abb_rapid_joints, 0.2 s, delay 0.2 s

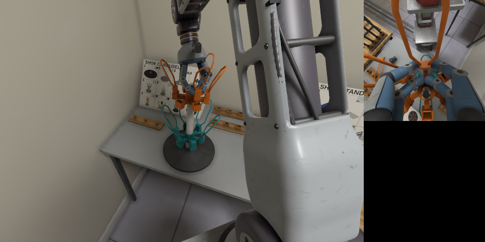R joints 5 33 88 -2 91 -91, 717 -49 359, -53 1 -85, 5 100 -2, 21, tips 18 -18 146, 18 19 147, -18 7 142, -18 -6 142. Torso joints 483. Base. Head -19 44. Camera 252 163 698, 68 -23 -69, -32 -95 0
MoveAbsJ [4.9,33.4,88.1,-1.8,90.5,-91.2], vmax, fine, tool0;
g_MoveTo 20.9;
Set_thumb [18.0,-17.7,145.8];
Set_index [18.4,19.1,146.5];
Set_middle [-18.4,7.0,142.2];
Set_ring [-18.4,-6.3,142.2];
Set_torso [483.0];
Set_base [0.0,0.0,0.0];
Set_head [-18.9,44.0];

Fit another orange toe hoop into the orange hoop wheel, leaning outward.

MoveAbsJ [4.8,33.2,89.5,-1.8,89.4,-91.0], vmax, fine, tool0;
g_MoveTo 5.7;
Set_thumb [18.0,-7.9,142.2];
Set_index [18.4,4.0,141.5];
Set_middle [-18.4,5.0,141.3];
Set_ring [-18.4,-4.1,141.4];
Set_base [-0.1,-0.1,0.0];
